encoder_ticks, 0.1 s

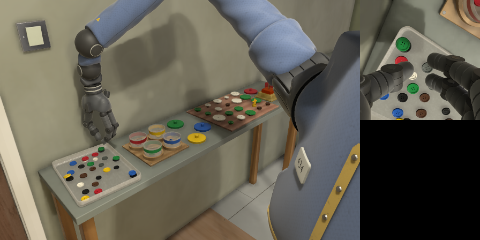R joints -31 131 6 108 -51 23 -25, 656 -592 85, -1 -1 -100, -90 43 1, 16, tips 0 -20 176, 15 18 178, -15 18 178. Torso joints 553. Base. Camera 387 376 612, -2 -90 -44, -100 4 -3
1697,3538,2117,3277,1471,2312,1767,16,0,-20,176,15,18,178,-15,18,178,553,0,0,2048

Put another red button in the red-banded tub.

1632,3569,2164,3240,1497,2318,1777,15,0,-20,176,15,19,178,-15,19,178,553,0,0,2048
